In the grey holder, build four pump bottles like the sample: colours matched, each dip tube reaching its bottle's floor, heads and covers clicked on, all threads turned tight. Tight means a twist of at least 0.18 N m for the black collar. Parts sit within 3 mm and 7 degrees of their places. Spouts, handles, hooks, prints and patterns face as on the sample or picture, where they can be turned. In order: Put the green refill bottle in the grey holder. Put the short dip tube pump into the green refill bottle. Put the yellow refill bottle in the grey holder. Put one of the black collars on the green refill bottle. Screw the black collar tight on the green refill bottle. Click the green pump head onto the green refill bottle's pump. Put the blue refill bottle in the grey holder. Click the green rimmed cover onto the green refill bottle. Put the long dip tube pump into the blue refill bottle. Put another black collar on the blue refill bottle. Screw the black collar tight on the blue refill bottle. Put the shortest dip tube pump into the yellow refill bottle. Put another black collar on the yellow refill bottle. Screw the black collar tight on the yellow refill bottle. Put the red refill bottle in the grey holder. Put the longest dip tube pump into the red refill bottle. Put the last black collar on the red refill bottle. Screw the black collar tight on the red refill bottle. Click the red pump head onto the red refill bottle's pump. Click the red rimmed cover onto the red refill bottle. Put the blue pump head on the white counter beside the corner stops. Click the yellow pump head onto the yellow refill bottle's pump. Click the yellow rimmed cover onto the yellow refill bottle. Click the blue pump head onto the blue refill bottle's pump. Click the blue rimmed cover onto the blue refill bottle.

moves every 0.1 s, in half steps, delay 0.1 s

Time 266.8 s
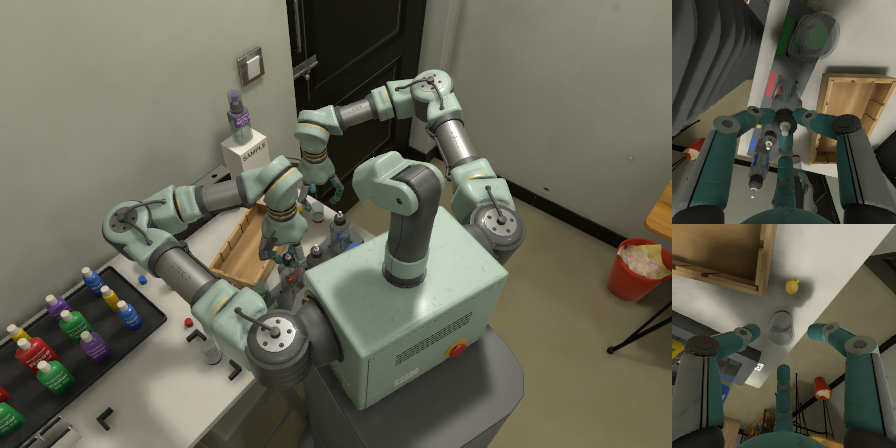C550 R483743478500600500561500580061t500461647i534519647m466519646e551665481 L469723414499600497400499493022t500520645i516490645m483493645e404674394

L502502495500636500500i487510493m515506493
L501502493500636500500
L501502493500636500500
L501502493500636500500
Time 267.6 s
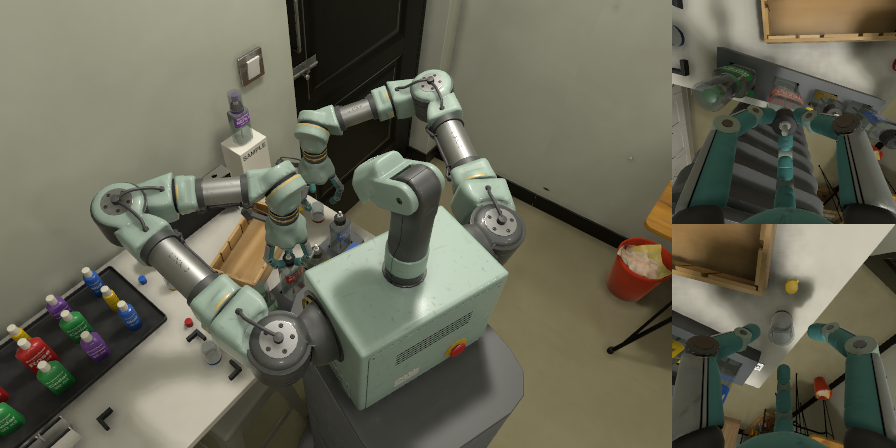C550 R483743478500600500561500580061t500461647i534519647m466519646e551665481 L469723413497600501497499600022t500520645i516491645m483493645e404661392

L500502494500636500500
L498502494500636500500
L498502494500634500500
L497502497500634500500
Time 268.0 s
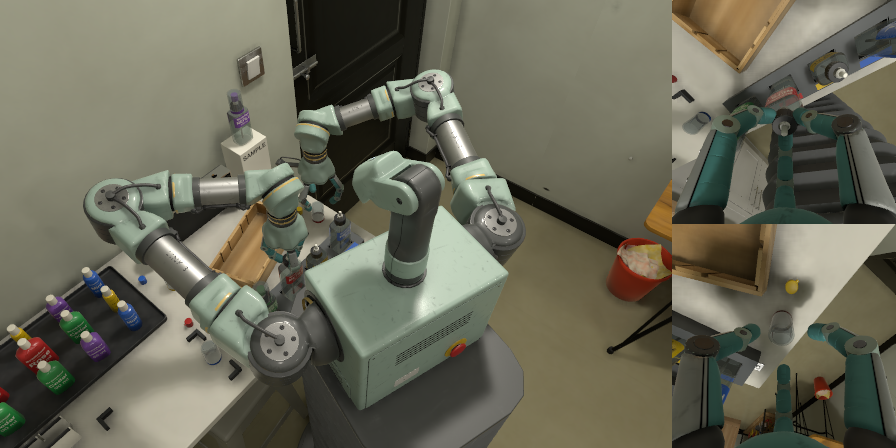C550 R483743478500600500561500580061t500461647i534519647m466519646e551665481 L469723413499600503570498571022t500520645i516491645m483493645e404656389

L498502496500636500500
L499502498500636500500
L499502498501636502500
L499502498501636502500
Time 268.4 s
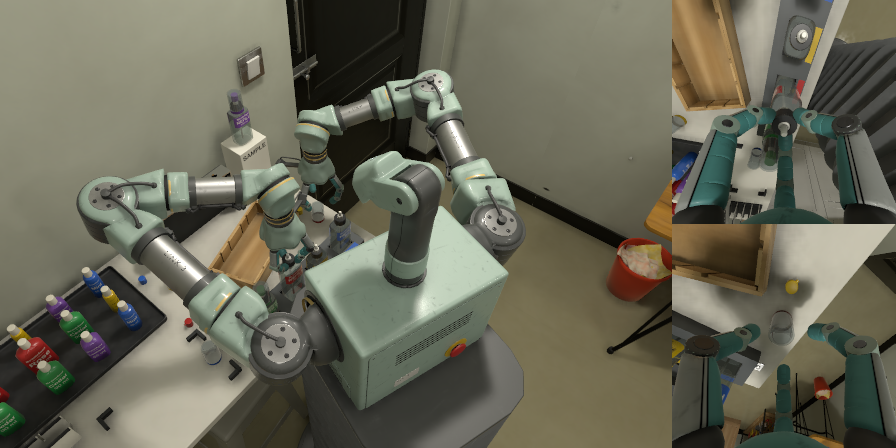C550 R483743478500600500561500580061t500461647i534519647m466519646e551665481 L469723413502600503600498498022t500520645i517491645m483493645e403652387

L499502498500636500500
L500502500500636500500
L500502500500634500500
L500502500500634500500
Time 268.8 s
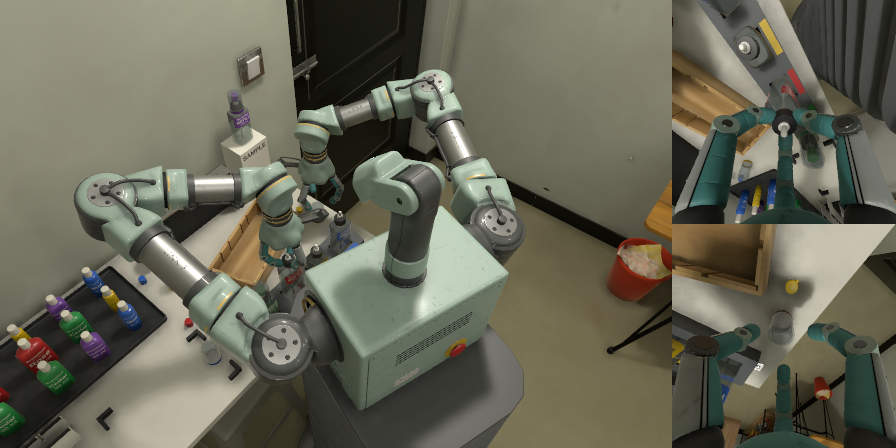C550 R483743478500600500561500580061t500461647i534519647m466519646e551665481 L469723413503600502575499434022t500520645i517491646m484493645e404649386

L502502499498636501500
L504502498500636500500
L504502500501628502500
L502502499500590500500
